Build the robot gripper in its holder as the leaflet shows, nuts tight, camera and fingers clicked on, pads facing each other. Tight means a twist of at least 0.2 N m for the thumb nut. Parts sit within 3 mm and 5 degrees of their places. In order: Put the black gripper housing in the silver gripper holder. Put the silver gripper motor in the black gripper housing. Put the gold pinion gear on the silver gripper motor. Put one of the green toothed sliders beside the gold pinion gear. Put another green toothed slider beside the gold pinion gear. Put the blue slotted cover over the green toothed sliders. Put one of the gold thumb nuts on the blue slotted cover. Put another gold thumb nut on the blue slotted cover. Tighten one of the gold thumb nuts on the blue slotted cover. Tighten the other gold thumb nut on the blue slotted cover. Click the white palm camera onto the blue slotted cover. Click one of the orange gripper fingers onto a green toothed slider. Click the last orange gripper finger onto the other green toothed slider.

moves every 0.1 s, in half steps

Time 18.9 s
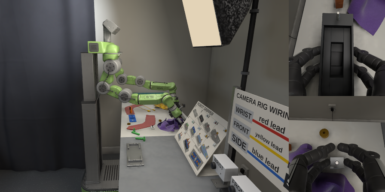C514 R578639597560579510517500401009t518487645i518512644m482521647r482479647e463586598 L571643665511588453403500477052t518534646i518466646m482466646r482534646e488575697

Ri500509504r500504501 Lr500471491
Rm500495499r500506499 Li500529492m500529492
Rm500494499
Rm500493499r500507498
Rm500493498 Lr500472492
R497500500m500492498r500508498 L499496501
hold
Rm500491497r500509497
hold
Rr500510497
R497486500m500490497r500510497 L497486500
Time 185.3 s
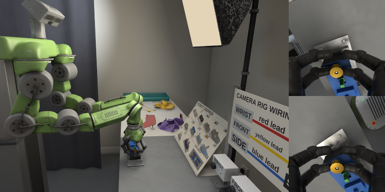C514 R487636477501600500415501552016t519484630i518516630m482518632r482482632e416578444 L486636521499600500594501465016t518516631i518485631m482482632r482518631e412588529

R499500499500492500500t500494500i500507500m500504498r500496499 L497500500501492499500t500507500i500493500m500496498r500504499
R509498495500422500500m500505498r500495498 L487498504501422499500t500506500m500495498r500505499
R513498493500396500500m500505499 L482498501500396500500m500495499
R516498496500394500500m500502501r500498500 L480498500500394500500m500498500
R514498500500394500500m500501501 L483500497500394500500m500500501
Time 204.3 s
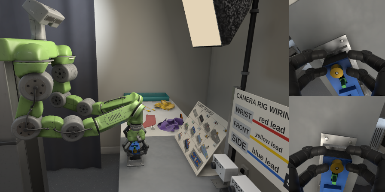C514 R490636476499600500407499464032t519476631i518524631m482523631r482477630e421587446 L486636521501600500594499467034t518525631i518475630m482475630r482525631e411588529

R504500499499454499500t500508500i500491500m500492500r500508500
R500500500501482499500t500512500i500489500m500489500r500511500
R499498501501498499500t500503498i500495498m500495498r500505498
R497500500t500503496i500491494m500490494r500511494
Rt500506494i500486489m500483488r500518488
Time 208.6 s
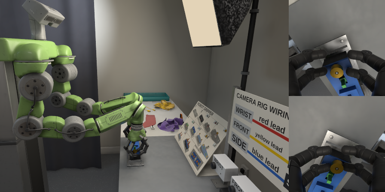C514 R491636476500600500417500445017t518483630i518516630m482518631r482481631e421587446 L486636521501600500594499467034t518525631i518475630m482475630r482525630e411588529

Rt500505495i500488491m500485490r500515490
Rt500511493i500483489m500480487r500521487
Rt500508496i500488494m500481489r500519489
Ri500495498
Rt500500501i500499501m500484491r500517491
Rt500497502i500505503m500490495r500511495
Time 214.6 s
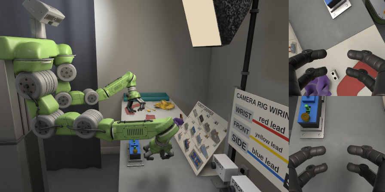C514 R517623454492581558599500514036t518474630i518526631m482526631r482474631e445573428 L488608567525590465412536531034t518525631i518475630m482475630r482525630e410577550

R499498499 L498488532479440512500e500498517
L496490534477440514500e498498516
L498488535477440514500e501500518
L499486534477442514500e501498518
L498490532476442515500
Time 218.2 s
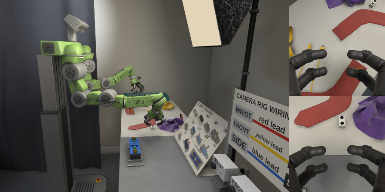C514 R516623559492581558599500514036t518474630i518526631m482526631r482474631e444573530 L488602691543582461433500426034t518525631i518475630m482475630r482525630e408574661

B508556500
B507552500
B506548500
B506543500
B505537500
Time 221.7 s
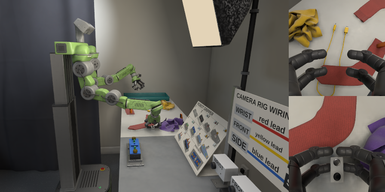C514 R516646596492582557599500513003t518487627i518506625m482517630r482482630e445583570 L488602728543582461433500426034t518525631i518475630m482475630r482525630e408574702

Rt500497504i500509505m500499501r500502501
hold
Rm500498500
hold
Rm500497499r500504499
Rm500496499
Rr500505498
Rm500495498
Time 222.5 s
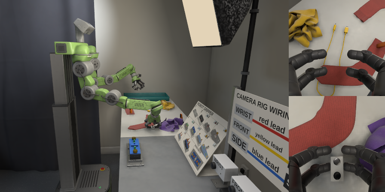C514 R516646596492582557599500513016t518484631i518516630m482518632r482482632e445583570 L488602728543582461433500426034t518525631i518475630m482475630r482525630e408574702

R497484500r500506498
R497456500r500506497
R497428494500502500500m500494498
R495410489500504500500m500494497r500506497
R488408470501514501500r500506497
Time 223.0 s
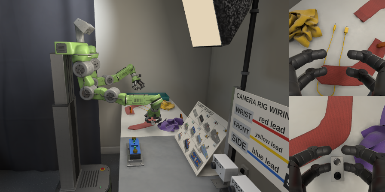C514 R516635595493582557599500512016t518484631i518516630m482518632r482482631e443577570 L488602728543582461433500426034t518525631i518475630m482475630r482525630e408574702

R481422443500526503500m500493497r500507497
R475446422498536504500m500493497
R471470406498542504500
R470486399500546503500m500492496e450516476 Le501498501
R468492397500548503500r500508496
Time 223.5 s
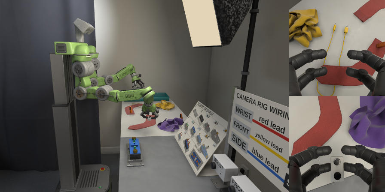C514 R511620577510582556598501481016t518484631i518516630m482518631r482482631e430575564 L488602728543582461433500426034t518525631i518475630m482475630r482525630e408574702

R470494399498548504500
R470492399499548501500m500492496
R470494399499548501500m500491496
R468494400499548501500r500509496
R470492402497548500500
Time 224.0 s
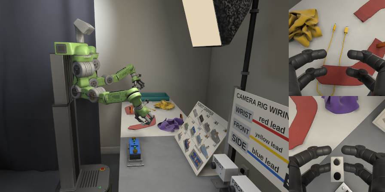C514 R504618549532583546580503440016t518484631i518516630m482518631r482483631e418576561 L488602728543582461433500426034t518525631i518475630m482475630r482525630e408574702

R471492400497548500500
R471492400499548499500m500490496
R470494399499548499500
R471494400497548497500r500510496
R470494402497548497500
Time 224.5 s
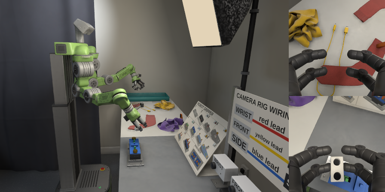C514 R497617521549583527545502411016t518484631i518516630m482517631r482483631e412577558 L488602728543582461433500426034t518525631i518475630m482475630r482525630e408574702

R472498407497546497500m500489495r500510495
R476504420497540497500
R483520444499528499500
R491540473499514499500r500511495
R497538491
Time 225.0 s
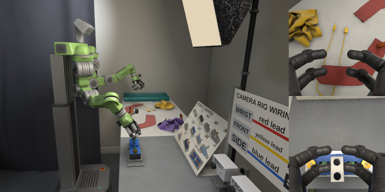C514 R491621500557582508513501401016t518484631i518516630m482517631r482483631e410580556 L488602728543582461433500426034t518525631i518475630m482475630r482525630e408574702

R500520500m500488495
hold
hold
Rm500488494r500512494
R499504501499500501500
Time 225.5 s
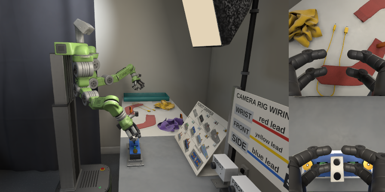C514 R492623499557582507512500401016t518484631i518516630m482517631r482483631e409581556 L488602728543582461433500426034t518525631i518475630m482475630r482525630e408574702

R503516500500502503500
R503520500500502503500
R503516500
R500510500499502501500m500487494r500513494
R497508500
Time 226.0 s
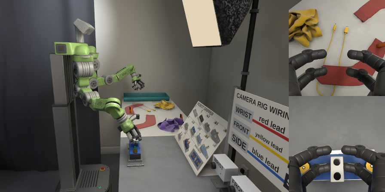C514 R493627499556583506511500401016t518484631i518516630m482517631r482483631e410582556 L488602728543582461433500426034t518525631i518475630m482475630r482525630e408574702

R499508501
R499508501m500487493
R497508500
R497504500r500513493
Rr500514493
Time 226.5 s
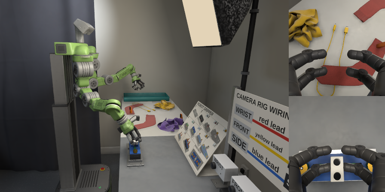C514 R493630499555583505511499401016t518484631i518516630m482517631r482483631e410583556 L488602728543582461433500426034t518525631i518475630m482475630r482525630e408574702

Rm500486493
hold
Rt500494500i500506500m500492494r500508494
Rt500489501i500511500m500499495r500502495
Rm500501495r500500495e501510499 Le501498501
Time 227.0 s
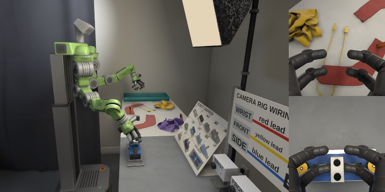C514 R493630499555583505511499401030t518476631i518522630m482518629r482482629e410583556 L488602728543582461433500426034t518525631i518475630m482475630r482525630e408574702

Ri500507500m500502496r500498496
Rm500502498r500497498
Rt500499499m500503500r500496500
Rt500500499m500505502r500494503
Rm500506504r500494504
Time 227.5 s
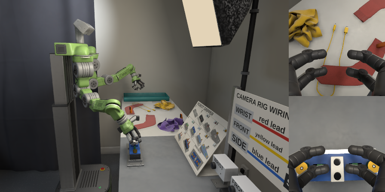C514 R492630499555583505511499401038t518473631i518527631m482522627r482478627e410584556 L488602728543582461433500426034t518525631i518475630m482475630r482525630e408574702

hold
Rr500497502
hold
R499492501t500507500i500495500m500496501r500504501
R499480501
R497474500t500505500i500495500m500495500r500505500
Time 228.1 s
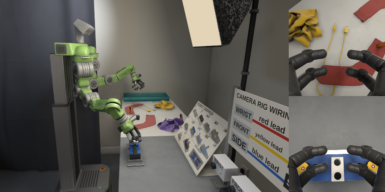C514 R493628500555583505510499401030t518478631i518524631m482524631r482476631e410584556 L488602728543582461433500426034t518525631i518475630m482475630r482525630e408574702

R494478500t500502500i500495500m500495500r500505500
R494484500i500495500m500495500r500505500
R496492498t500501500i500495500m500495500r500505500
Rt500502500i500495500m500495500r500505500
Rt500503500i500495500m500495500r500505500
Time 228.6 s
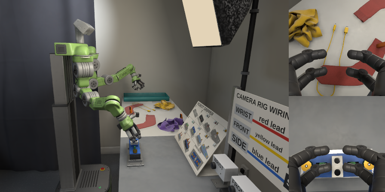C514 R492625499555583505511499401021t518480631i518518631m482518631r482482631e410582556 L488602728543582461433500426034t518525631i518475630m482475630r482525630e408574702

Rt500504500i500495500m500495500r500505500
R497498500501500499500t500504500i500495500m500495500r500505500
Rt500504500i500495500m500495500r500505500
Rt500504500i500495500m500495500r500505500
R499502501t500504500i500495500m500495500r500505500
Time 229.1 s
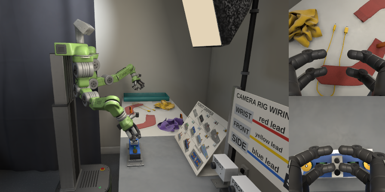C514 R492625499556583506511500401007t518487631i518510631m482510631r482490631e410582556 L488602728543582461433500426034t518525631i518475630m482475630r482525630e408574702

R499508501t500505500i500495500m500495500r500505500
R499512501t500505500i500495500m500496500r500505500
R499510499t500505500i500497500
R497510500t500505500
R497514500t500502498i500496498m500495498r500505498
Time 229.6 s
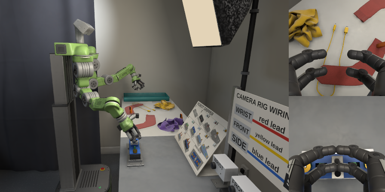C514 R492626499556583506510500401000t518492632i518506631m482506631r482493631e410583556 L488602728543582461433500426034t518525631i518475630m482475630r482525630e408574702

R497518500t500502497i500495497
R497522500m500494497r500506497
R497524500501498501500m500495498r500505498
R497528500
Rt500502499
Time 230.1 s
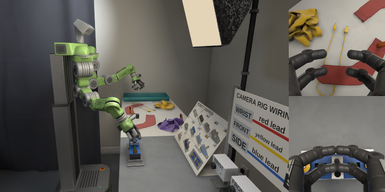C514 R492627499556583505511499401000t518492630i518505631m482506630r482494629e410583556 L488602729543582461433500426034t518525631i518475630m482475630r482525630e408574702

Ri500497498m500496499r500504499
hold
R497526500
Rm500497500
Rm500497500r500504500
hold
R496520498t500501499
R494510500
R494500500t500499499i500500499m500500501r500501500e499508501
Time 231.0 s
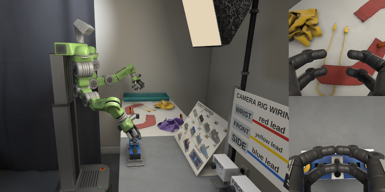C514 R492627499555583506511499401000t518492631i518505630m482506629r482494629e410583556 L488602729543582461433500426034t518525631i518475630m482475630r482525630e408574702

R497492500t500492500i500509500m500509501r500491501e500510500 Le501500501
R497490500t500485501i500519501m500519501r500481501
R497490500t500483501i500521501m500520501r500480501
Rt500489500i500515500m500514500r500486500
Ri500507500
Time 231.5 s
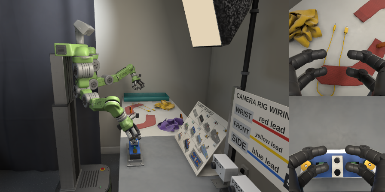C514 R492625499556583506511500401033t518475631i518524631m482525631r482475631e410584556 L488602728543582461433500426034t518525631i518475630m482475630r482525630e408574702

Rr500498500
hold
Rt500501500m500499500r500501500
hold
R497504500i500499500
R497510500r500501500
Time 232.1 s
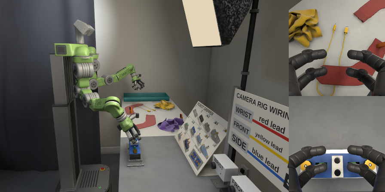C514 R492626499556583506511500401036t518474631i518526631m482526631r482474631e410584556 L488602728543582461433500426034t518525631i518475630m482475630r482525630e408574702

R499516501
R500518500
R499512499t500505500i500495500m500495500r500505500
R497504500t500510500
Rt500504500i500495500m500495500r500505500
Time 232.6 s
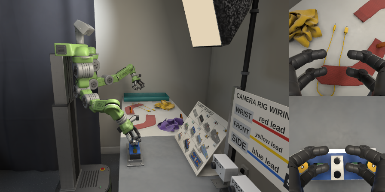C514 R492629499556583506511500401025t518481631i518521631m482522631r482478631e410586556 L488602728543582461433500426034t518525631i518475630m482475630r482525630e408574702

Rt500502500i500495500m500495500r500505500
Rt500501500i500495500m500495500r500505500
Rr500504500
Rt500503500m500500499r500501500
Rt500499499i500498499m500497499r500503499
Rt500502497i500494496m500492496r500507496
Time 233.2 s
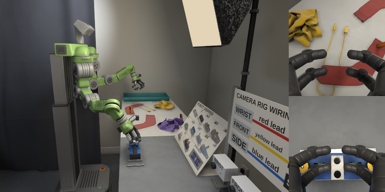C514 R492629499556583506511500401017t518483631i518516631m482519631r482482631e410586556 L488602728543582461433500426034t518525631i518475630m482475630r482525630e408574702

Rt500504496i500490494m500488494r500512494
Rt500505497i500491495m500488494
Rt500503499i500495498m500489495r500510495
Rt500500501i500500501m500490496r500509496
Rt500497504i500509506m500498501r500501501
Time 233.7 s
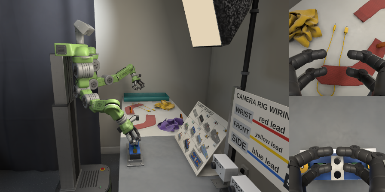C514 R492629499556583506511500401004t518487628i518507626m482518630r482483630e410586556 L488602728543582461433500426034t518525631i518475630m482475630r482525630e408574702

R497496500t500497503i500509505m500497501
R497494500
R500494500m500496499r500503499
Rm500495498
Rm500495498
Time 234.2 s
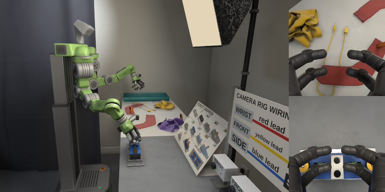C514 R492629499556583506511500401016t518484630i518515630m482518632r482482632e410585556 L488602728543582461433500426034t518525631i518475630m482475630r482525630e408574702

Rr500504498
Rm500494497r500505498
hold
R497498500r500505497
R497502500m500493496r500506497
R499504501t500494500i500507500m500500497r500500497
Rt500489501i500512500m500506497r500493497
Rm500508497r500491497
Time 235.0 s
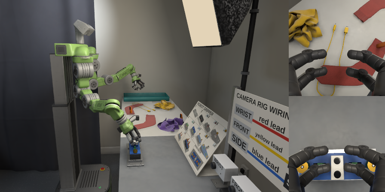C514 R492629499556583506511500401026t518479631i518521630m482520630r482481630e410586556 L488602728543582461433500426034t518525631i518475630m482475630r482525630e408574702

Rm500508498r500492499
Rt500498500m500505501r500495502
R497498500m500502502r500498502
Rt500500499m500501502
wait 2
R497474500
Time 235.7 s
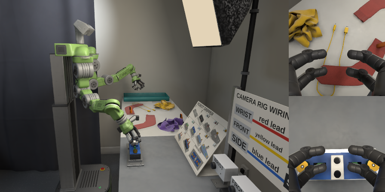C514 R492629499556583506511500401039t518473630i518527631m482527630r482472630e410586556 L488602728543582461433500426034t518525631i518475630m482475630r482525630e408574702

R501450504t500503500i500497500m500498500r500502500
R524446522500502500500t500502500i500498500
R547458541t500505499i500493498m500493498r500507498
R565478554501504501500t500502500i500497500m500497500r500503500
R574496560t500502499i500495498m500495498r500505498
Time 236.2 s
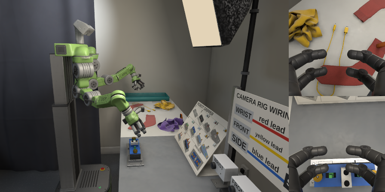C514 R499619505555583506510500401031t518476630i518523630m482523629r482476629e413581557 L488602728543582461433500426034t518525631i518475630m482475630r482525630e408574702

R574506562500504500500t500499500i500501501m500500501r500500501
R574504562501504499500t500500499i500497500m500497500r500503500
R574504562t500504499i500493498m500493498r500507498
R574504562500502497500t500500501i500501501m500501501r500499501
R574504562499502496500
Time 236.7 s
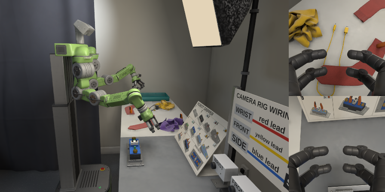C514 R522620524555583504507501400023t518479629i518518629m482518629r482482629e422581560 L488602728543582461433500426034t518525631i518475630m482475630r482525630e408574702

R574504562499502496500m500505502
R571504559499502496500
R568504557500502494500
R556502546
R539502535499500496500
